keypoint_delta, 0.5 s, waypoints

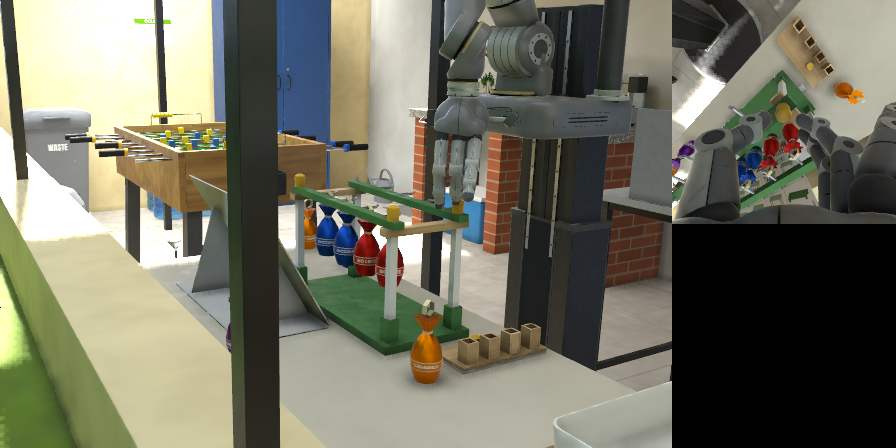R 236 256 1366, -1 100 -3, -27 -3 -96, 32, tips 0 -29 176, 30 125 157, 0 27 178, -30 34 187. Base. Camera 551, 0 23 97, 100 -1 0

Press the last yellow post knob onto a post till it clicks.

R492468448488500502533499500t500499500i500502498m500500499r500470492 B500500500
